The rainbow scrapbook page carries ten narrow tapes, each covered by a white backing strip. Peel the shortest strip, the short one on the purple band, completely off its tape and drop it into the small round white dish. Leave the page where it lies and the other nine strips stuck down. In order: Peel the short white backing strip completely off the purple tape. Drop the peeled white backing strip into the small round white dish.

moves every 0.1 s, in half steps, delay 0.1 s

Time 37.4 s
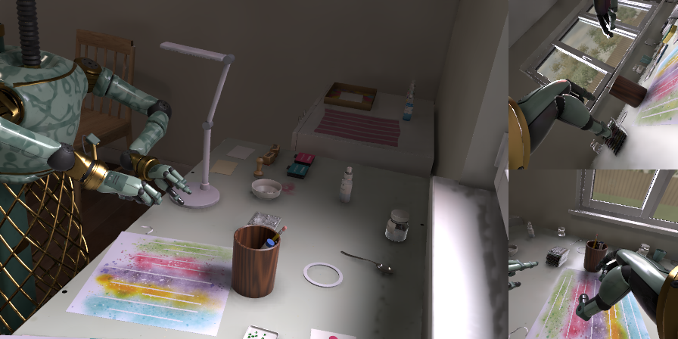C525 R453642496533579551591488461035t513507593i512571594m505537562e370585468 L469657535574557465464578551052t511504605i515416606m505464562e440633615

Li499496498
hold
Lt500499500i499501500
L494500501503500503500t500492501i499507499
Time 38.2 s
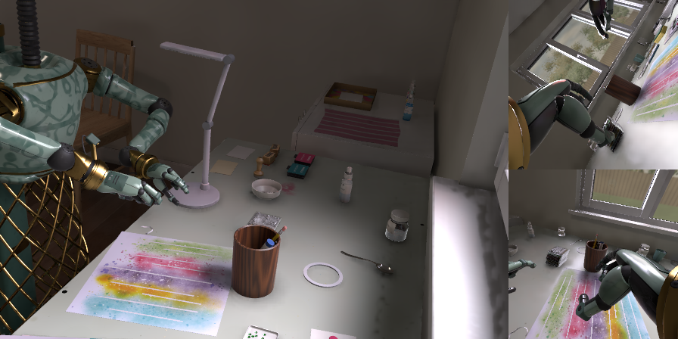C525 R453642496533579551591488461035t513507593i512571594m505537562e370585468 L467658535569565469460570559039t513497599i513427597m505463562e441629615

L483506498524508525500t501489493i501511496
L483504498522510526500t501490497i501509499
L485506497522510526500t501487499i501512500
L485508497520512526500t501490500i501505500
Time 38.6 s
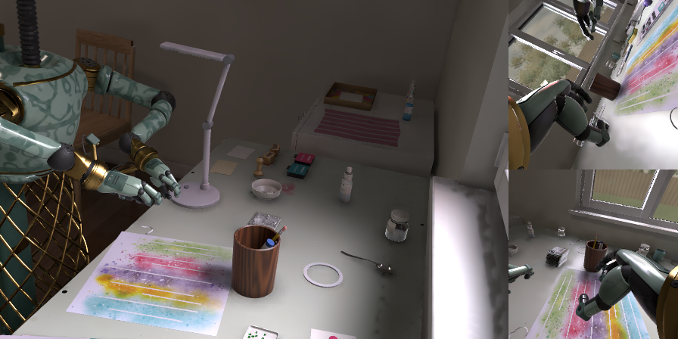C525 R453642496533579551591488461035t513507593i512571594m505537562e370585468 L464660534554582479453549573020t514484590i514440591m505463562e444622613

L485508497519514526500i501505500
L485510497517514527500t501496500i501503500
L485514499517516527500t499506499i500503499e504476493
L484516500516518525500t499503499i500505498m500500498e503482497
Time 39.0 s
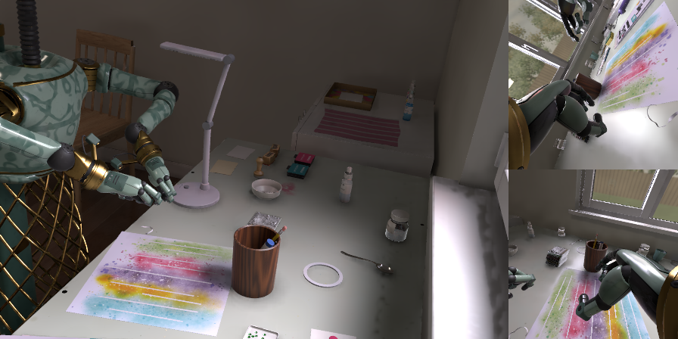C525 R453642496533579551591487461035t513507593i512571594m505537562e370585468 L460663533534593487453528584007t515475591i515446592m505463562e445616612

L482518500514520523500t500499500i500501500m500500501e503480495
L480522501514524523500t501497501m500500501
L480526503511526522500t501496500m500500501
L479528505510528518500t500499499i500501499
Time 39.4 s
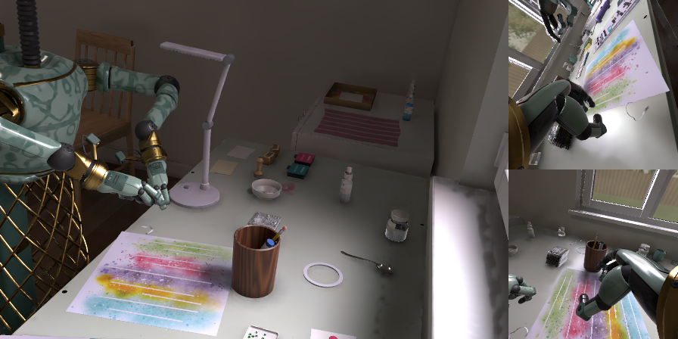C525 R453641496533579551591487461035t513507593i512571594m505537562e370585468 L456667533515599494465511593008t514476591i515448591m505464563e446611611

L475530506510528516500t500498498i500503498m500500497
L475530508507528513500t500499500i500499500m500499500
L479528507504526509500m500500501e500506490
L481524508504520507500t500500501
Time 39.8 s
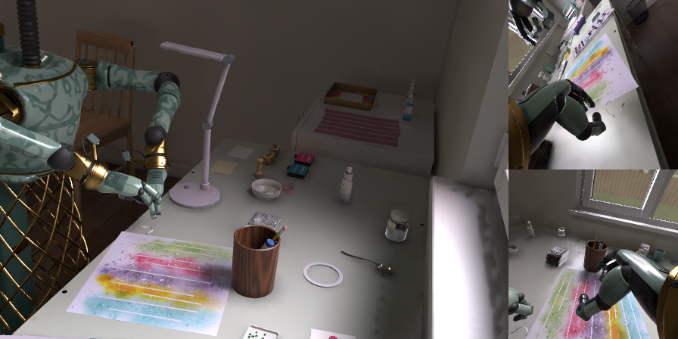C525 R453642496533579551591488461035t513507593i512571594m505537562e370585468 L451674534503600498485502599005t515474590i515448591m505463561e446610608

L483520508503516503500
L487512505500512502500
L491506504500506502500
L495504503500504500500
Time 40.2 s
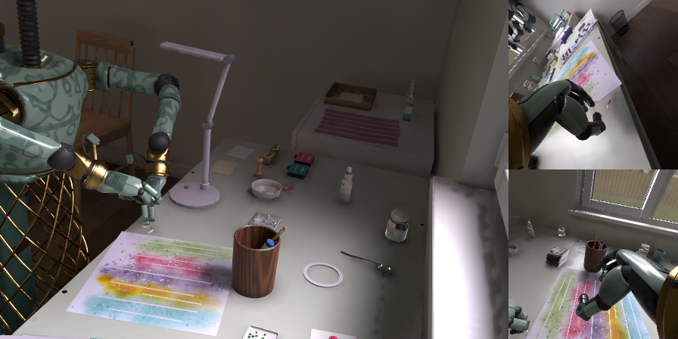C525 R453642496533579551591488461035t513507593i512571594m505537562e370585468 L448678535500600500496500600006t515474590i515447591m505464563e446611608

hold
hold
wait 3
L495500505
hold
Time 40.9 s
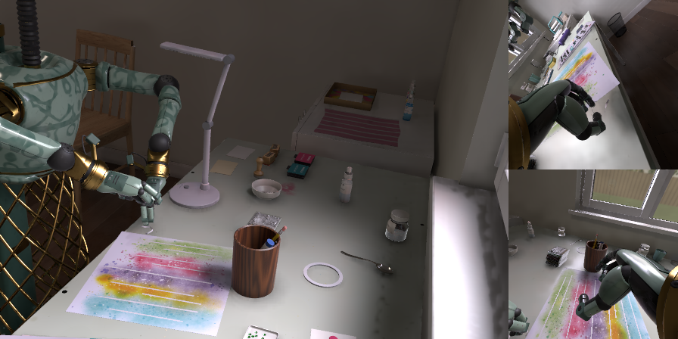C525 R453642496533579551591488461035t513507593i512571594m505537562e370585468 L448678535500600500497500600006t515474590i515447591m505464563e446611608

hold
L497502503500498500500
L497510503500494500500
L497520503500490500500
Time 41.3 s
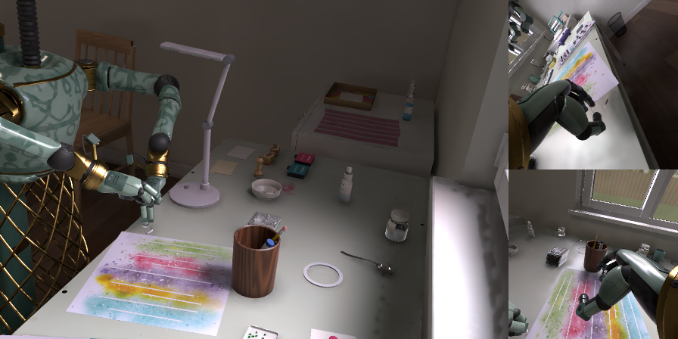C525 R453642496533579551591488461035t513507593i512571594m505537562e370585468 L448679535500600500496500600006t515474590i515447591m505464563e446612608

L497522503500492500500
L497518503e499504488
L497512503e500498490
L499508502e500496490
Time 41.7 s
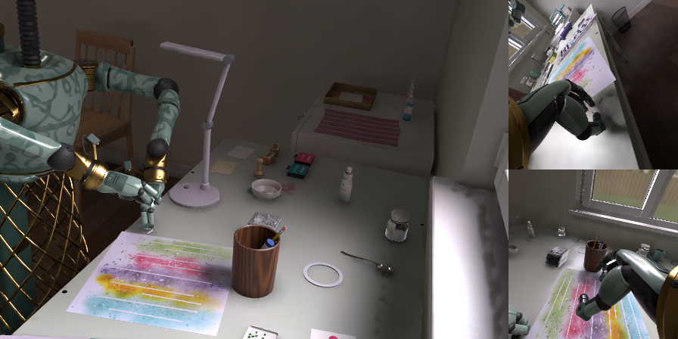C525 R453642496533579551591488461035t513507593i512571594m505537562e370585468 L448683535500600500492500600006t515474590i515447591m505464563e446613607

Le500498492
hold
hold
Lt500496501i500503501
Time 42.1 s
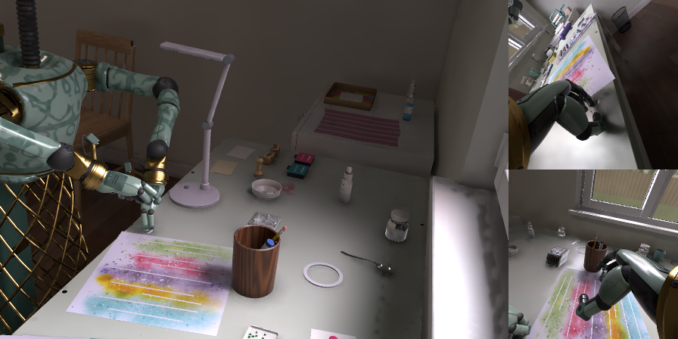C525 R453641496533579551591487461035t513507593i512571594m505537562e370585468 L448683535500600500492500600006t515474590i515447591m505464563e446612606

Li500504501
Li500504501
Lt500497500i500504500
Li500505501
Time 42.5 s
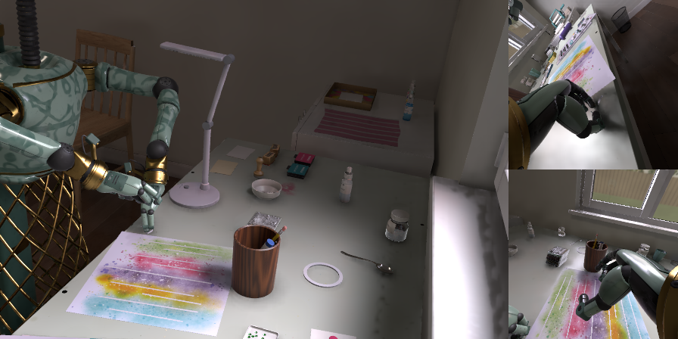C525 R453641496533579551591487461035t513507593i512571594m505537562e370585468 L448683535500600500492500600001t515470591i515451591m505464563e446612606

Lt500497500
Lt500497500i500504500
Lt500496500i500504500
Lt500496500
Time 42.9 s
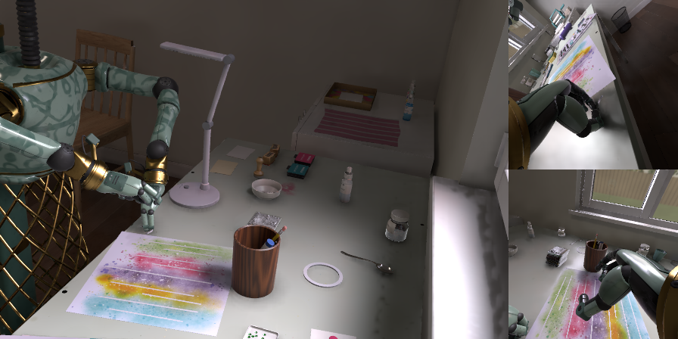C525 R453642496533579551591488461035t513507593i512571594m505537562e370585468 L448683535500600500492500600000t515467591i516456591m505464563e446612606

Lt500496500i500504500
Lt500496500i501504499
Lt500499499i500501499
Lt501497498i501504498m500500499
Lt501495497i501505497m500500497
L497502505
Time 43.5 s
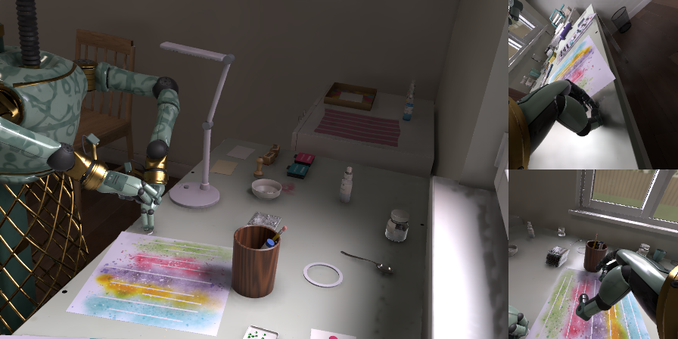C525 R453642496533579551591488461035t513507593i512571594m505537562e370585468 L448683535500600500492500600000t515466591i516456591m505464562e446612606

L497496505m500500497
L497486505m500500497
L497472503
L494466501m500500497
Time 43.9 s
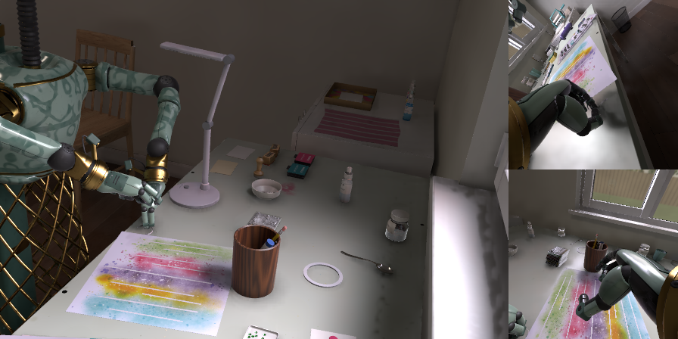C525 R453642496533579551591488461035t513507593i512571594m505537562e370585468 L448680535500600500492500600000t515466591i516457592m505463558e446610607

L495478503
Lm500500497
hold
L499500502m500500498
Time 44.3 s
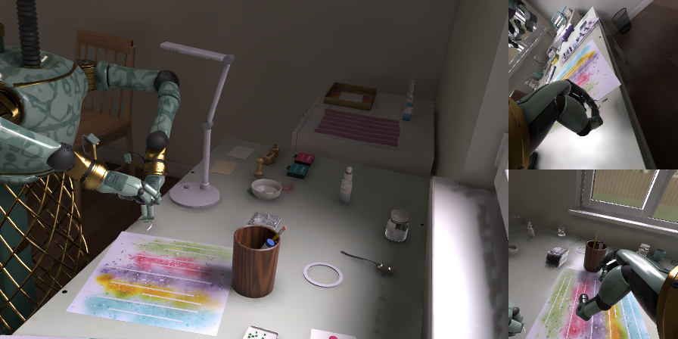C525 R453641496533579551591488461035t513507593i512571594m505537562e370585468 L448677535500600500492500600000t515466591i516457592m505463555e446608607

Lm500499498
hold
L495500505
L497494515494496499500
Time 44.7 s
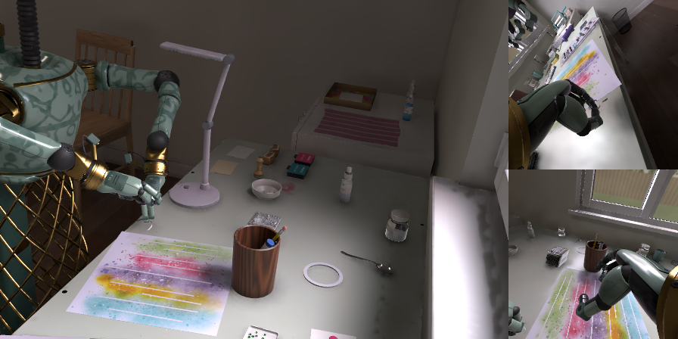C525 R453642496533579551591488461035t513507593i512571594m505537562e370585468 L448677535500600500492500600000t515466591i516457592m505463553e446608607

L499490529485492499500
L497486542480490501500
L498482552476488502500
L498480560473486500500
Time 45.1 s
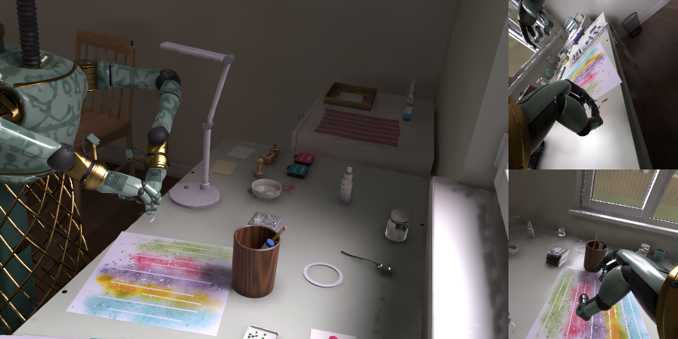C525 R453641496533579551591488461035t513507593i512571594m505537562e370585468 L448674543501599486484514598000t515466591i516456592m505462553e444611622

L499478566471484501500
L500478570469482501500
L498478572469480501500
L499478574471480501500
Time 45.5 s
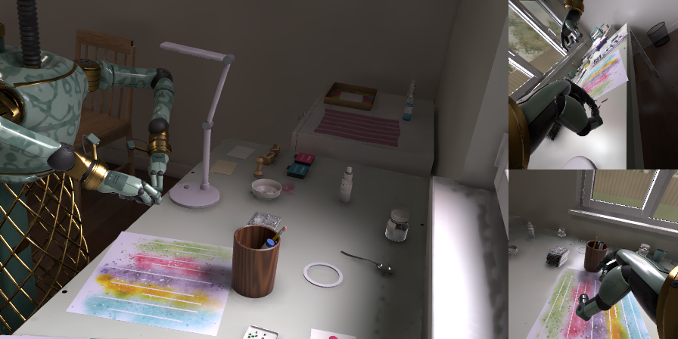C525 R453641496533579551591487461035t513507593i512571594m505537562e370585468 L449668558504593464471536589000t515465591i516456592m505462553e432617645

L501478574474480502500
L501484557480484503500
L501490539488488501500
L501494531490492500500
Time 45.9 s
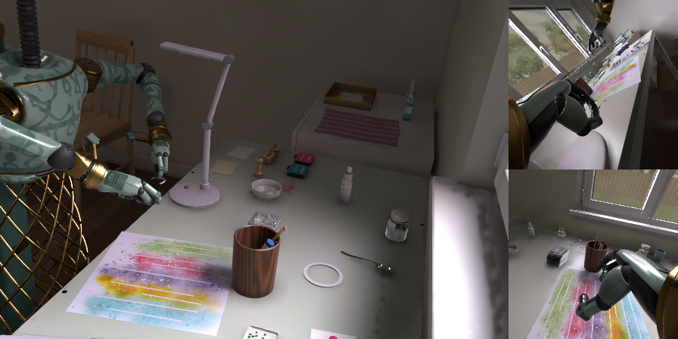C525 R453641497533579551591487461035t513507593i512571594m505537562e370585468 L449664570509586450460549578000t515465591i516456592m505462553e419617657

L501494529490492500500
L499492531492490500500
L498492533492490500500
L500492537490490500500
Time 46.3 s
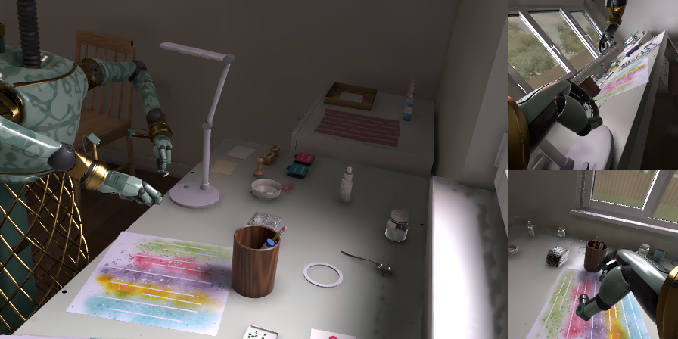C525 R453641496533579551591488461035t513507593i512571594m505537562e370585468 L450662577512583445455554572000t515465591i516456592m505462553e411616661

L503492540490488500500
L503490540492488500500
L504488542492486500500
L512484559488482503500
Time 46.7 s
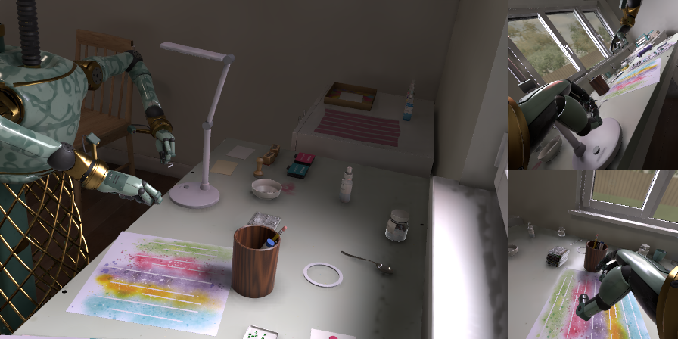C525 R453641496533579551591488461035t513507593i512571594m505537562e371585468 L452659586517579441449559563000t514465591i516456592m505462553e409607662

L523478579486476503500
L532476585488470503500
L542478583491468504500
L553482578493468506500
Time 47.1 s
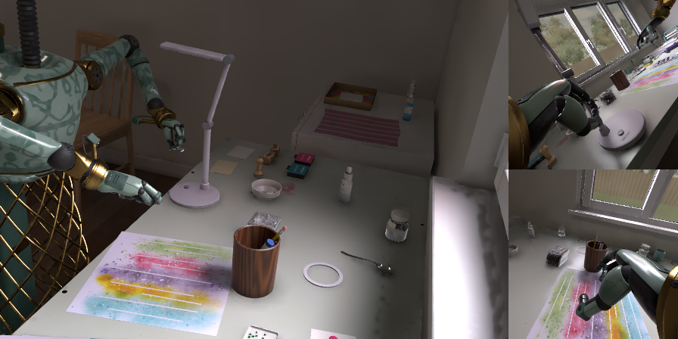C525 R453641497533579551591487461035t513507593i512571594m505537562e371585468 L459654604528574439436562546000t514465591i516457592m505462553e406596662

L564482569494468508500
L573484559496466509500
L579486549498466509500
L587490537498466511500
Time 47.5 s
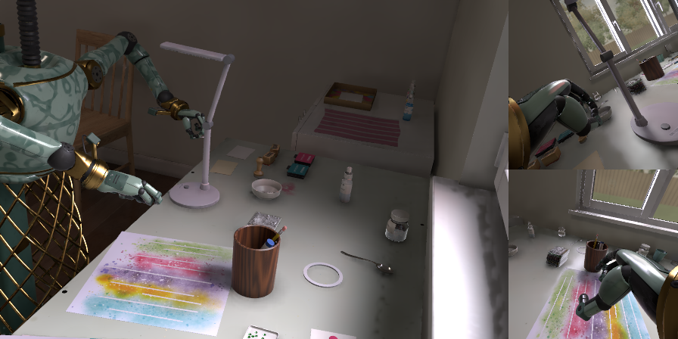C525 R453641497533579551591488461035t513507593i512571594m505537562e371585468 L476651618538574444424559526000t514465591i516457592m505462553e405596662

L593492528499466513500e514558505
L596496514497466513500e522572499
L597500502495468515500e542580488
Re505500503 L597504492494470518500e557576470
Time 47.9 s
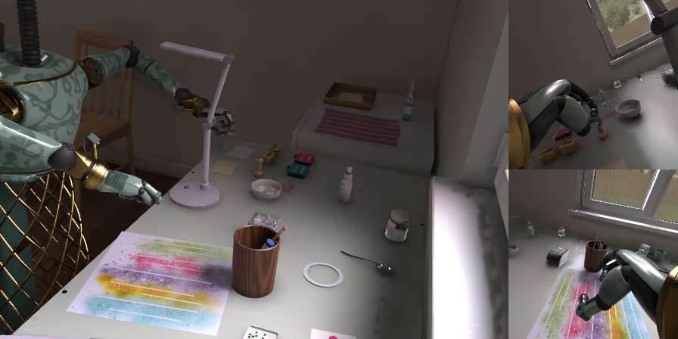C525 R453641497533579551591487461035t513507593i512571594m505537562e371585468 L497650621542577452414550505000t514465591i516457592m505462553e411610662

L594506482492470520500e570566455
Re500508498 L585512470490472521500e575552443
L575516460489476521500
L558520449486480526500
